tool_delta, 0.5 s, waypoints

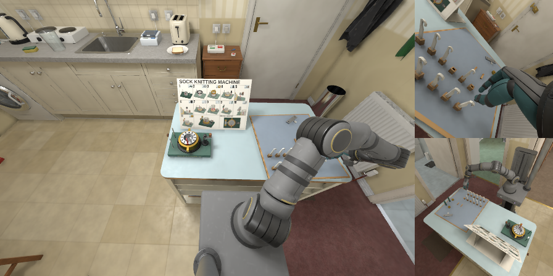R 563 576 314, 0 100 0, -2 0 100, 2, tips 12 29 105, 13 50 106, 5 36 62. Base. Camera 698, 0 81 59, 100 0 0

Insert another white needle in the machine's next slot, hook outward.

R492490510500500499501t500499500i499500500m500500500 B500500500
